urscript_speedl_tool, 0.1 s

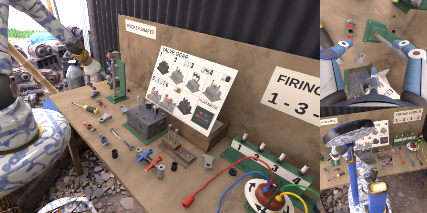R -296 457 934, 35 87 36, 75 -48 45, 99, tips 0 -61 147, 49 28 147, -47 28 147. Base. Camera 609, 4 54 84, 100 -7 0

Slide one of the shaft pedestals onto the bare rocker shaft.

speedl(in_tool([-0.071, 0.022, -0.068, 0.22, -0.08, 0.75]), a=5)
rq_move(110)
set_thumb([0.000, 0.023, 0.000])
set_index([-0.031, -0.020, 0.000])
set_middle([0.028, -0.016, 0.000])
set_base([0.000, 0.000, 0.00])
